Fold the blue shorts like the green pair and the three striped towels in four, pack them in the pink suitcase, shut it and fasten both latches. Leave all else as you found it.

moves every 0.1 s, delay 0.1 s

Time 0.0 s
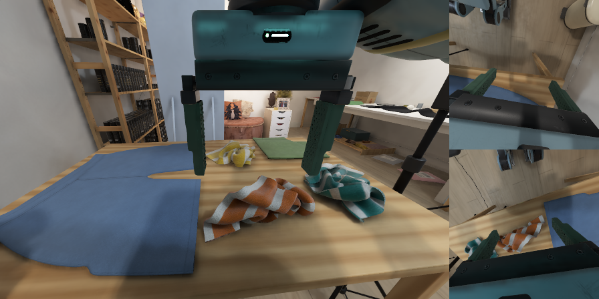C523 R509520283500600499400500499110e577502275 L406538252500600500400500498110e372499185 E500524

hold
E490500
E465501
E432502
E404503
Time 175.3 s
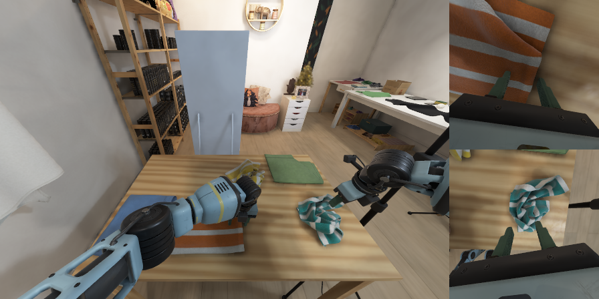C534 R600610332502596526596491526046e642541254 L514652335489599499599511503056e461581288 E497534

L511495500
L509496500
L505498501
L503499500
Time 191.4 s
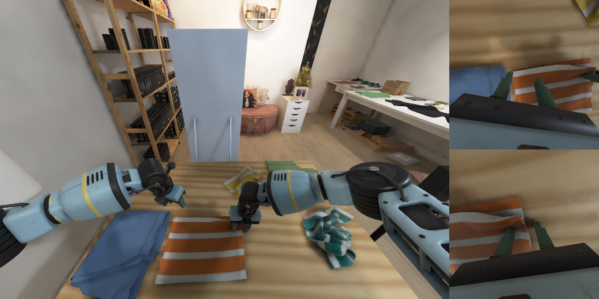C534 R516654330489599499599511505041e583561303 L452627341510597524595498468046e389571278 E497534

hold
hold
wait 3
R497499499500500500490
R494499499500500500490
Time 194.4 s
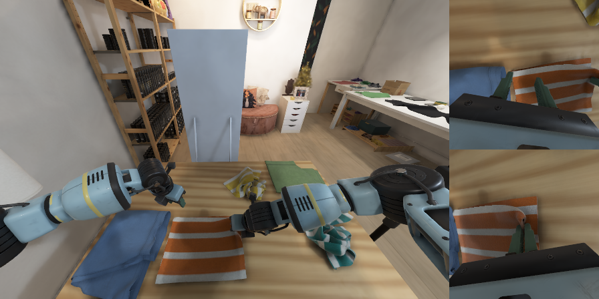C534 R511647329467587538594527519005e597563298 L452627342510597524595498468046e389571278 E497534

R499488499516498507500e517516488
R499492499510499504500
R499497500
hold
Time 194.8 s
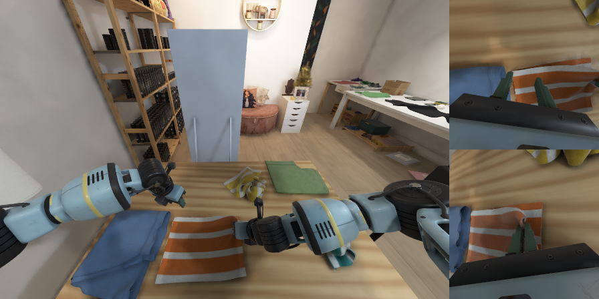C534 R511643328460576551592531526005e602567295 L452627341510597524595498468046e389571278 E497534

hold
hold
hold
R500500500500500500520
hold
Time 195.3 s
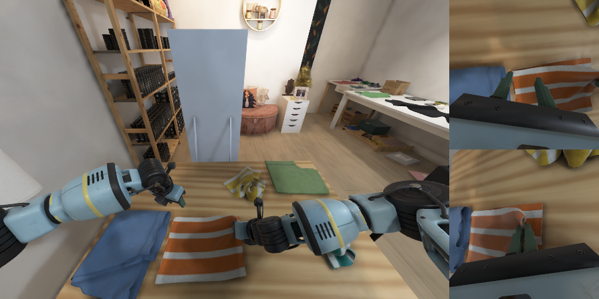C534 R511643328460576551592530526005e602567295 L452627341510597524595498468046e389571278 E497534

hold
hold
hold
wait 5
R502504501494501497517
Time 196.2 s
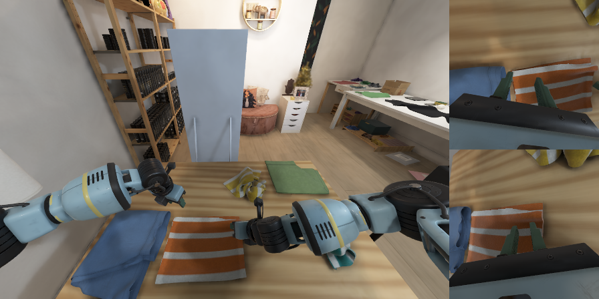C534 R511643328460576551592530526025e602567295 L452627341510597524595498468046e389571278 E497534

R504508502487502493500
R505509503484502490500
R505509502484502490500
R505508501484503490500e478480512
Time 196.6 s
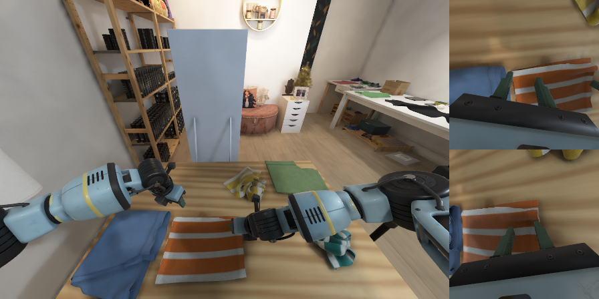C534 R512646329470588538595524518042e595559300 L452627341510597524595498468046e389571278 E497534

R506508501484503490500e477483511
R506507502484503491500
R506508502483503491500
R505507501484503490500
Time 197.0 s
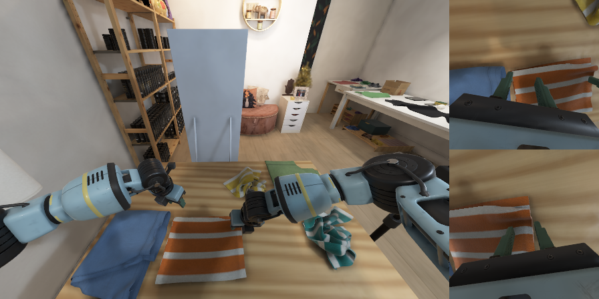C534 R514649330483596520598515510042e588555303 L452627341510597524595498468046e389571278 E497534

R504506500485502491500
R502508499490501495500
R501510499496501498500
R501510500
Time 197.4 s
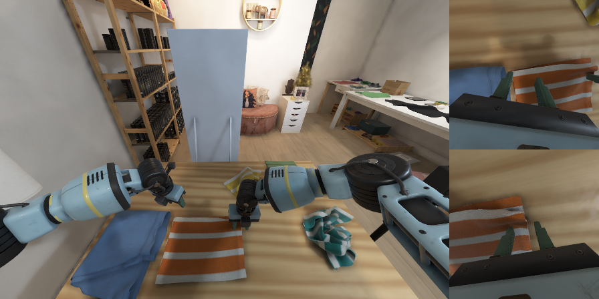C534 R516652330494600500600506505042e580558304 L452627341510597524595498468046e389571277 E497534

R501509500
R500507500
hold
hold
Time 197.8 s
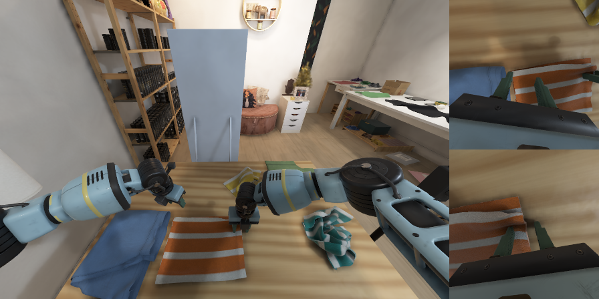C534 R516655330495600500600505505042e579559304 L452627341510597524595498468046e389571278 E497534

R496500500500500502484
R493500500500500504500
R495501500
R498501500
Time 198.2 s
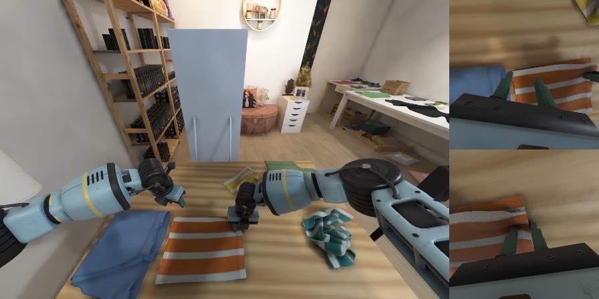C534 R514655330492600499600508505026e580560304 L452627341510597524595498468046e389571278 E497534

hold
hold
hold
hold
R497500500500500500490
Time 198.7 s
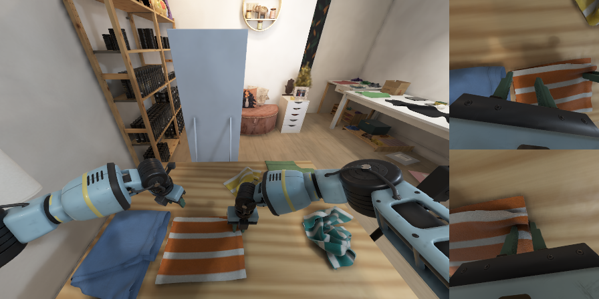C534 R514655330491600500600509505026e580560304 L452627341510597524595498468046e389571278 E497534

R495500500500500500490
R496500500500500500490
R498501499
hold
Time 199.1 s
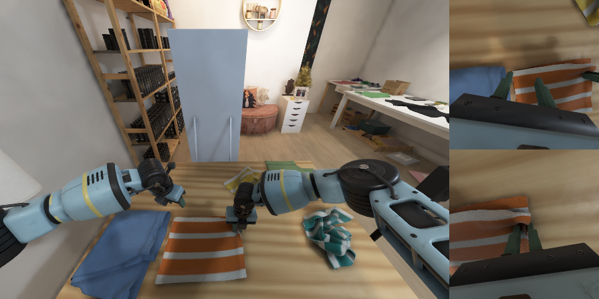C534 R513655330491600500600509505016e579560304 L452627341510597524595498468046e389571278 E497534

hold
R500501500500500500507
hold
hold
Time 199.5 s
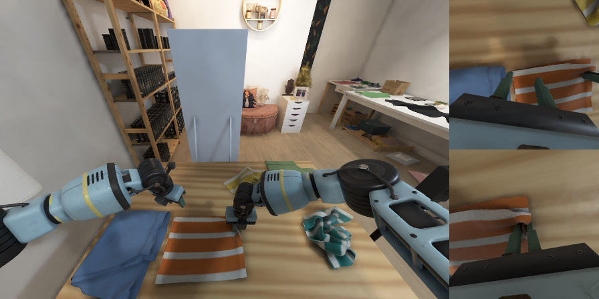C534 R512655330491600500599509505013e579560304 L452627341510597524595498468046e389571278 E497534

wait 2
R498501500500500501493
R497501500500500502493
R498501500
hold
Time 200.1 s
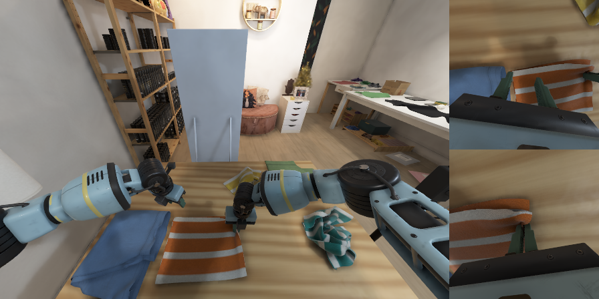C534 R512655330490599500599510505005e579560304 L452627341510597524595498468046e389571278 E497534

hold
R499502500500500500490
hold
hold
hold
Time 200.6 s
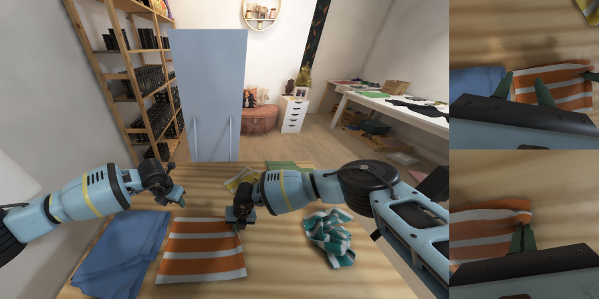C534 R511655330490599500599510505004e579561304 L452627341510597524595498468046e389571278 E497534

R500498500507499503500
R499494499513498507500e515487498
R499491498516498508500e518487497
R499489498516498508500e520492496
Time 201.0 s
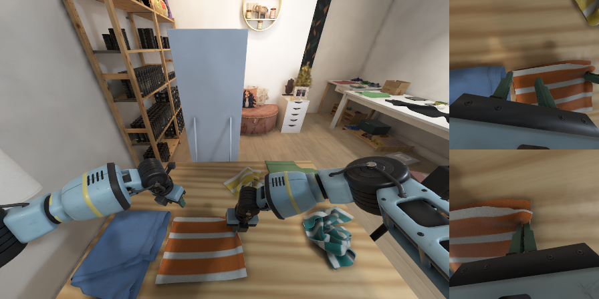C534 R511653330484598512598515508004e582558304 L452627341510597524595498468046e389571278 E497535

R499490498516497509500e522500494
R499489499516497509500e523505492
R498488499516497508500e523510491
R498489498516498508500e523516489
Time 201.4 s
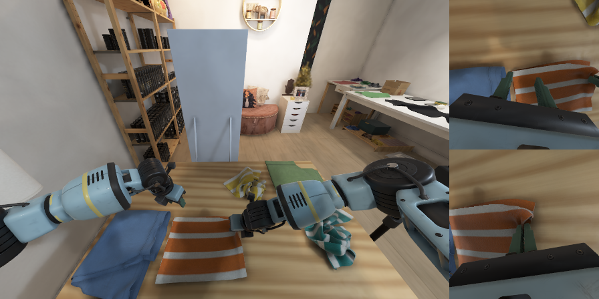C534 R511649329472590533596524516004e590557302 L452627342510597524595498468046e389571278 E497534

R498488498516498509500e523519487
R499488499516498508500e521518487
R500493500510498505500
hold
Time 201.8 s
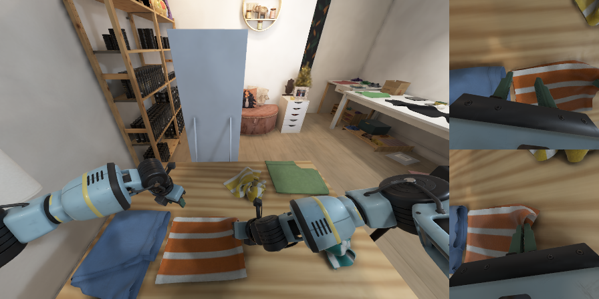C534 R511644328461577550592530525004e600564297 L452627341510597524595498468046e389571278 E497534

hold
hold
hold
hold
R497494500498502495500
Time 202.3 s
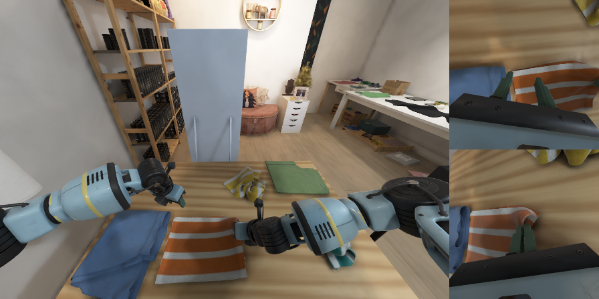C534 R511644328460576551592531526004e601565296 L452627341510597524595498468046e389571278 E497534

R493488499495505491500
R492485499493507488500
R493485498492507487500
R493484498492506488500e468475513
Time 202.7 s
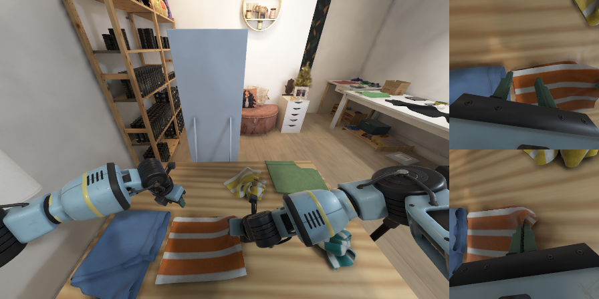C534 R509640328472583548596522518004e593559300 L452627341510597524595498468046e389571278 E497534

R494485498493506489500
R497491499496504492500
hold
R500500500
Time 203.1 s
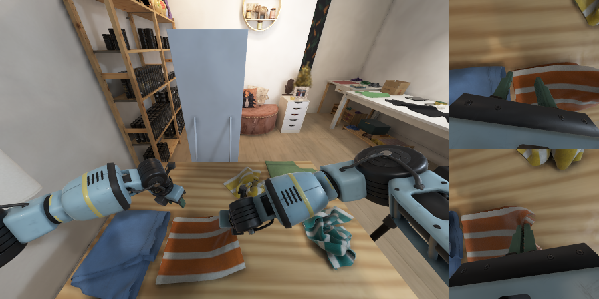C534 R506634327489590542599508509004e583551304 L452627341510597524595498468046e389571278 E497534

hold
hold
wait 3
R501501500
R503507502502498504500
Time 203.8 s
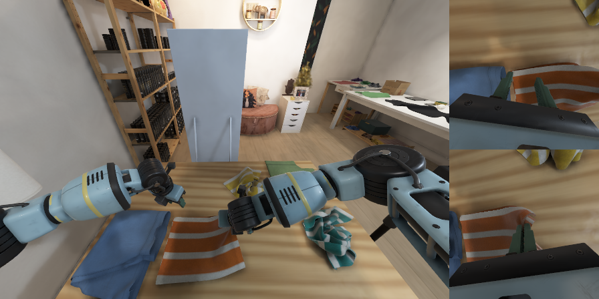C534 R506634327489590542599508509004e582551304 L452627341510597524595498468046e389571278 E497534

R506513503505495509500
R508515503507494512500
R507515502508493513500
R506515502508493512500
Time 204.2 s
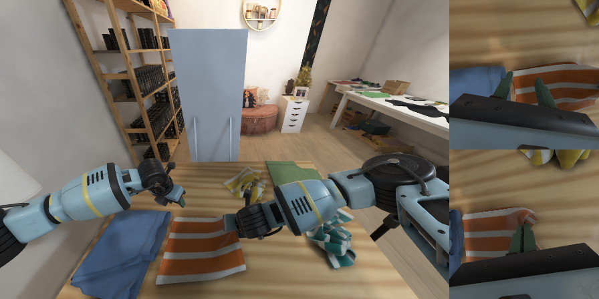C534 R508639328475584547597520517004e593559300 L451627341510597524595498468046e389571277 E497534

R506515502506494512500e526520485
R505514502500496508500
R504514502494497504500e507505495
R502515502490498502500e503505497
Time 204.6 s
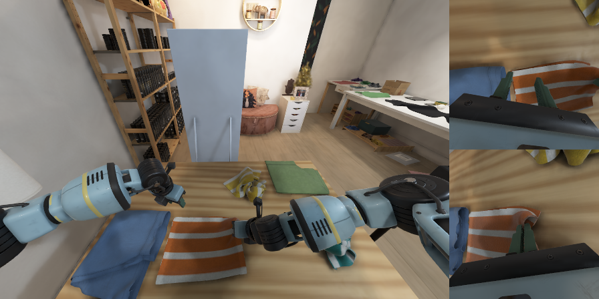C534 R511645329460577549592531525004e600564297 L452627341510597524595498468046e389571278 E497534

R502515502489499502500e500501500
R502514501490499502500e495496503
R501512501491499502500
R501507501494499501500
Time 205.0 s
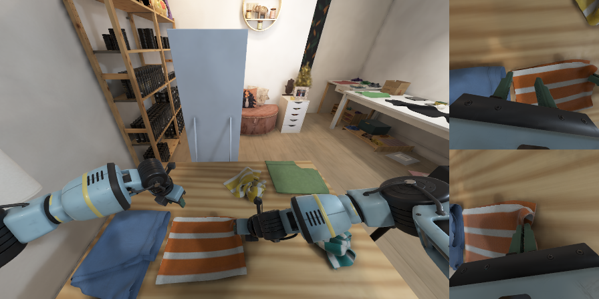C534 R512651330457583537590537522004e600565297 L452627341510597524595498468046e389571278 E497535

R500503500
hold
hold
R500500500500500500524
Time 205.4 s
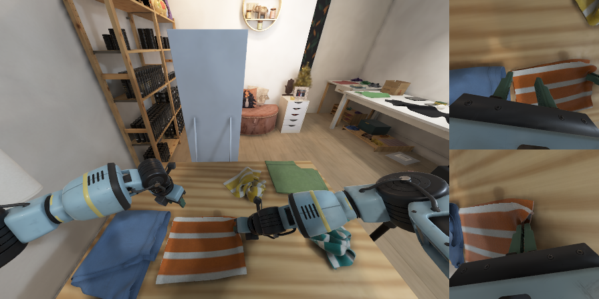C534 R512653331456584532590539520004e598563298 L452627341510597524595498468046e389571278 E497534

hold
hold
hold
R501499500
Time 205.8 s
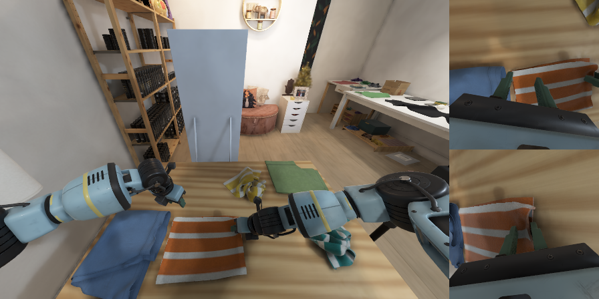C534 R512653330456584532590539520028e598563298 L452627341510597524595498468046e389571278 E497534

R505498500
R510497500
R513497501
R512496498499500500500
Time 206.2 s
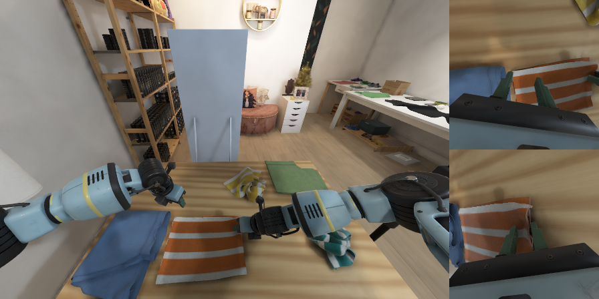C534 R515652331456584532590539520028e600563297 L452627341510597524595498468046e389571278 E497534

R508492486494501497500
R503487474490501493500
R501484468488501491500
R501484465487502490500e494483505
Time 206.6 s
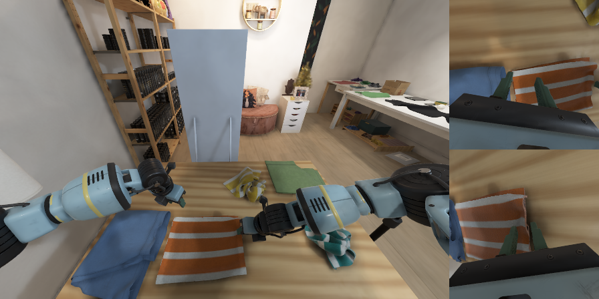C534 R518647322464590523593534515028e601555298 L452627342510597524595498468046e389571278 E497534

R501484465487502490500
R501483466487501490500
R501482467487501490500
R501484469488501491500
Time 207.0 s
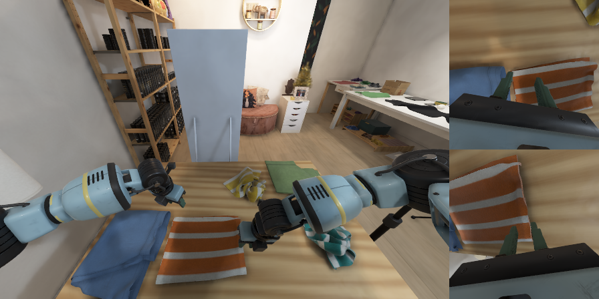C534 R518641309476597508597523508028e599550299 L452627341510597524595498468046e389571278 E497534

R501490480492501495500e493490503
R500497493
hold
hold
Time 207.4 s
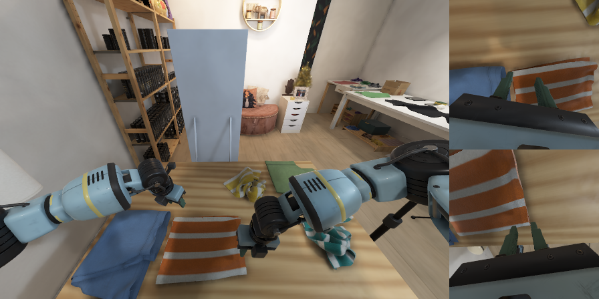C534 R518637302482598499598518505028e596546300 L452627341510597524595498468046e389571278 E497534

R500500500
hold
R500499500 L500499500
R500498501e500501502 L500498500e499502502
Re502503503 Le497505504
Re503507505 Le496510505
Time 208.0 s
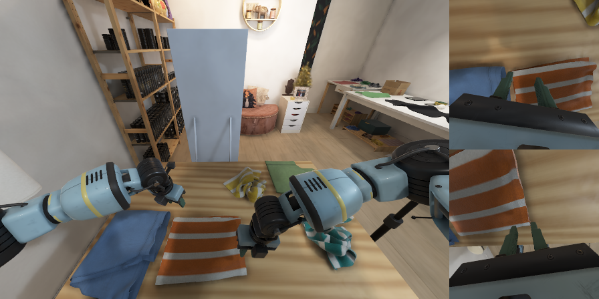C534 R519636301482598499598518505028e596544299 L452626340510597524595498468046e389570277 E497534

R500498501501500500500e504508505 L500497502e495511506
Re505510505 L500498501e495513507
Re505512505 Le495515507
Re505512504 Le496516507
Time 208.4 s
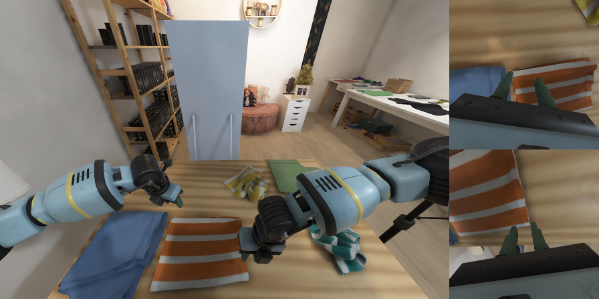C534 R519627294482598499598518505028e599540295 L452616334510597524595498468046e387567273 E497534

R500499500e505513504 L499499500e497516507
Re504513503 Le497516507
R500500500e504512502 Le498514506
Re503511502 L501500500e499513506
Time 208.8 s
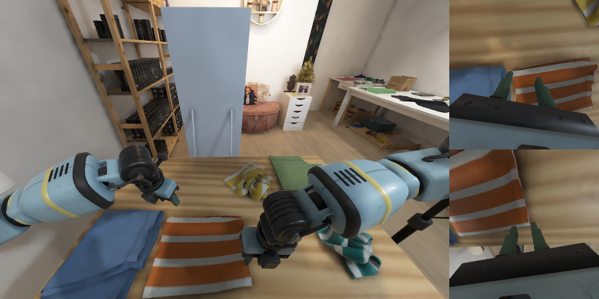C534 R519617290482598500598518505028e601535292 L452607329510597524595498468046e386563271 E497535

R500500500e502509501 Le500511505
R500502500e502509501 L500502500e500510504
Re501506501 Le500507503
hold
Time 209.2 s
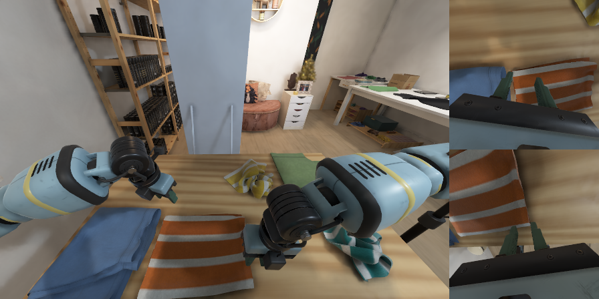C534 R519609287482598499598518505028e603532289 L452599326510597524595498468046e385561270 E497535

hold
hold
hold
hold
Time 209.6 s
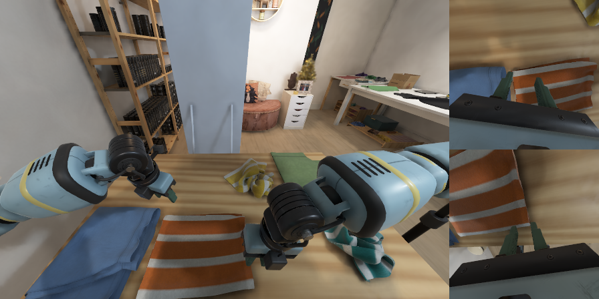C534 R519609287482598499598518505028e603531289 L453599326510597524595498468046e385561270 E497534

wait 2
R502501500 L502501500 B500501500
R504501500 L504501500 B499504500
R506500501 L506501501 B499506499
R507500501 L506500501500499500500 B499508499
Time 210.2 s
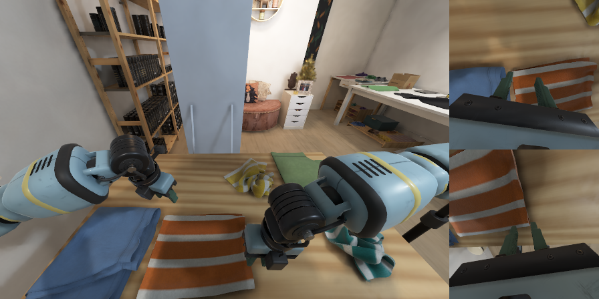C534 R520609287482598499598518505028e604532289 L453599326510597524595498468046e386561270 E497534

R509500502 L508500501 B499510499
R511500502 L511500501 B499512500
R512500502 L513500502 B499514499
R513500502 L513500502 B499515499
